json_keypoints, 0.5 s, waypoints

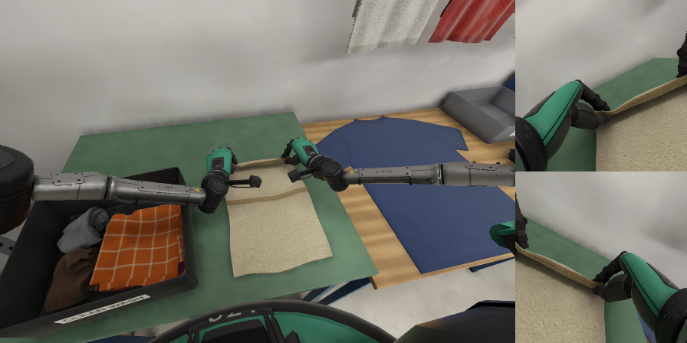R 548 -211 902, 50 24 -83, 86 0 52, 0, tips 14 34 126, 24 47 125, 7 49 126, -10 43 56, -22 42 51. L 548 -27 904, 51 -23 -83, -85 -1 -52, 0, tips 15 -34 126, 25 -49 125, 7 -50 126, -10 -43 56, -22 -42 51. Base. Head -11 49. Camera 90 -16 1410, 63 -13 -77, -20 -98 1
{"right": {"points": [487.5, -239.5, 1001.5, 539.1, -211.0, 896.5, 556.2, -211.0, 906.8], "thumb": [14.5, 33.6, 125.7], "index": [23.8, 47.2, 124.7], "middle": [6.8, 49.2, 125.6], "ring": [-10.1, 42.8, 55.9], "little": [-22.0, 41.7, 50.9]}, "left": {"points": [487.5, 1.6, 1003.7, 539.8, -26.6, 898.9, 557.1, -26.5, 909.5], "thumb": [14.5, -34.5, 125.8], "index": [25.0, -49.0, 125.3], "middle": [6.9, -50.5, 125.8], "ring": [-10.1, -43.3, 55.8], "little": [-21.8, -41.9, 51.0]}, "base": [0.0, 0.0, 0.000], "head": [-0.199, 0.848]}

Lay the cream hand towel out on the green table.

{"right": {"points": [470.1, -239.6, 986.4, 528.1, -211.1, 884.8, 544.5, -211.1, 896.1], "thumb": [16.9, 52.5, 119.6], "index": [21.4, 40.8, 122.4], "middle": [5.7, 42.3, 122.1], "ring": [-10.7, 42.3, 56.4], "little": [-21.5, 41.6, 51.1]}, "left": {"points": [469.5, 1.8, 987.3, 528.9, -26.7, 886.5, 545.2, -26.5, 898.1], "thumb": [15.9, -53.2, 119.8], "index": [21.5, -40.4, 121.8], "middle": [5.7, -43.3, 122.1], "ring": [-10.2, -43.5, 55.6], "little": [-21.2, -41.2, 51.3]}}
